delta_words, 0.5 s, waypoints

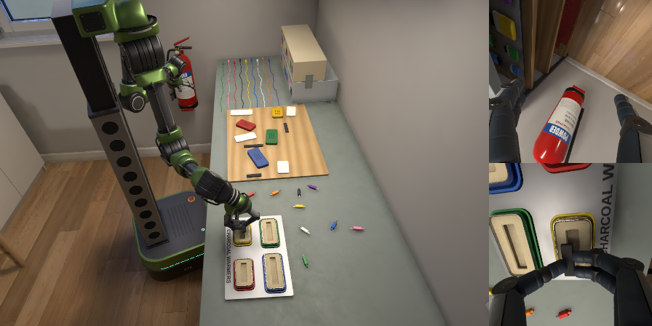R -56 912 688, 8 100 0, -100 8 -4, 6, tips 0 -13 129, 12 11 131, -12 11 131. L -429 947 1725, 18 88 45, -89 33 -30, 126, tips 0 75 145, 12 -74 147, -12 -74 147. Base. Camera 1813, -4 67 75, 100 6 0

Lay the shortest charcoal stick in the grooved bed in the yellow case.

R left 6 down 14 near 12 cw 1 close 6t500519485i500485491m500485490 L right 0 B500500500
